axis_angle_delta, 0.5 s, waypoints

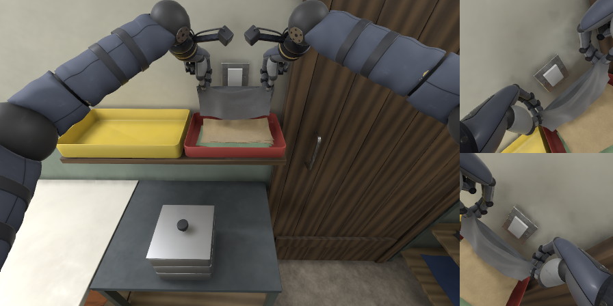R 719 -112 489, 17 3 -99, 98 13 17, 1, tips 16 42 123, 23 58 125, 6 57 124, -10 43 56, -22 42 51. L 720 75 489, 17 -3 -99, -97 15 -17, 0, tips 16 -42 122, 23 -57 125, 6 -56 124, -10 -43 56, -22 -42 51. Base. Head 0 40. Camera 136 0 722, 77 0 -64, 0 -100 0

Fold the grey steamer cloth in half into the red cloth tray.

right position: 0.4 0.0 0.0; rotation: -0.03 -0.99 -0.15 0.1; gripper: 0.0; thumb: 0.0 0.8 -0.3; index: 0.0 -0.4 -0.2; middle: 0.0 -0.5 -0.2; ring: 0.0 0.0 0.0; little: 0.0 0.0 0.0
left position: 0.4 0.0 0.0; rotation: -0.29 -0.78 0.55 0.1; gripper: 0.0; thumb: 0.1 -0.8 -0.3; index: -0.1 0.6 -0.2; middle: -0.1 0.3 -0.1; ring: 0.0 0.0 0.0; little: 0.1 0.1 0.1
base: 0.0 0.0 0.0
head: 0.1 0.0
